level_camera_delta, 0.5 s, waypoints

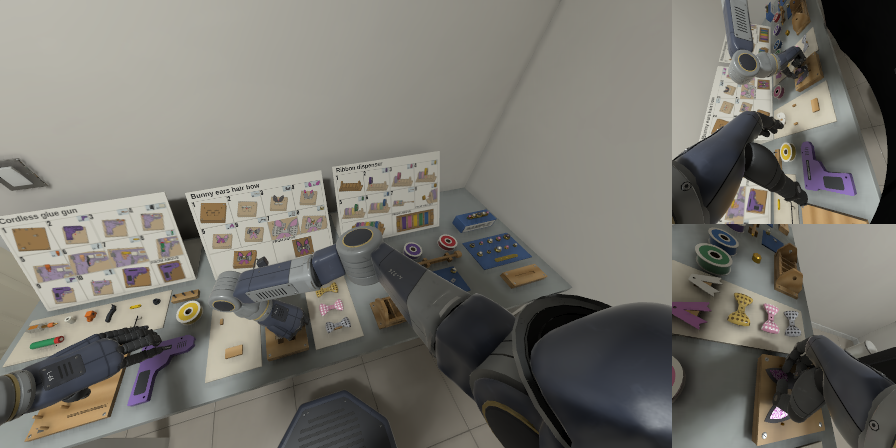R -125 665 235, -4 100 6, 98 5 -17, 4, tips 18 33 106, 19 60 108, 7 45 66, -10 42 58, -21 41 53. L -412 509 94, -23 95 21, -75 -4 -66, 96, tips 15 12 123, 21 -106 124, 4 -106 125, -13 -107 122, -28 -104 102. Base. Camera 688, 0 73 69, 100 0 0

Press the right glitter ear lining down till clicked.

R500500500500500500505t500497501i500504500m500499504r500499503l500499502 L500500500t500500500 B500500500
